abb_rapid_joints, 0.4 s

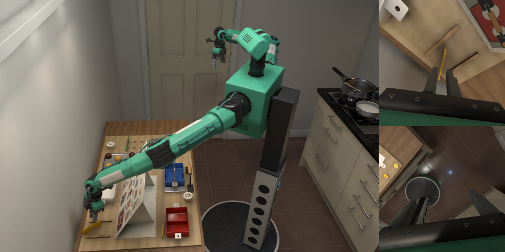R joints 108 79 -88 122 -77 104 -135, 432 -400 454, 0 0 -100, 0 -100 0, 110. L joints 79 72 -119 59 98 -48 -120, 511 776 91, 7 19 -98, -94 33 -1, 18. Torso joints 829. Base. Camera -337 1406 1308, 39 -72 -57, -87 -49 2
T_ROB_R: MoveAbsJ [107.7,79.1,-88.4,122.2,-76.9,104.1,-135.2], vmax, fine, tool0;
T_ROB_R: g_MoveTo 110.0;
T_ROB_L: MoveAbsJ [79.4,71.9,-119.4,59.4,97.5,-48.1,-119.7], vmax, fine, tool0;
T_ROB_L: g_MoveTo 18.2;
Set_torso [828.7];
Set_base [0.0,0.0,0.0];

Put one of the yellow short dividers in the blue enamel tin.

T_ROB_R: MoveAbsJ [107.7,79.1,-88.4,122.2,-76.8,104.2,-135.2], vmax, fine, tool0;
T_ROB_L: MoveAbsJ [71.5,67.7,-117.9,53.7,101.1,-42.8,-121.6], vmax, fine, tool0;
